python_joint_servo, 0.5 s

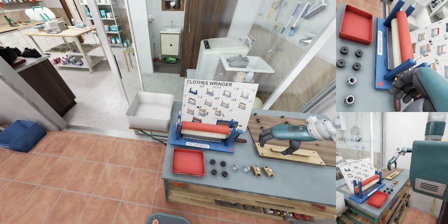R joints 85 91 -89 102 114 -67 -56, 421 -391 184, -5 -10 -99, 48 87 -12, 56, tips 15 11 124, 21 82 125, 4 82 125, -12 82 122, -28 84 110. Torso joints 794. Base. Camera 131 5 637, 69 10 -72, 14 -99 0
arm.servo_j([1.484, 1.585, -1.552, 1.778, 1.983, -1.174, -0.975])
arm.gripper.move(0.056)
arm.move_thumb(0.015, 0.011, 0.124)
arm.move_index(0.021, 0.082, 0.125)
arm.move_middle(0.004, 0.082, 0.125)
arm.move_ring(-0.012, 0.082, 0.122)
arm.move_little(-0.028, 0.084, 0.110)
torso.move(0.794)
base.move(0.000, 0.000, 0.000)

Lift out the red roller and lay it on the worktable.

arm.servo_j([1.571, 1.339, -1.438, 1.916, 1.609, -1.283, 0.031])
arm.move_ring(-0.012, 0.083, 0.122)
arm.move_little(-0.028, 0.085, 0.109)
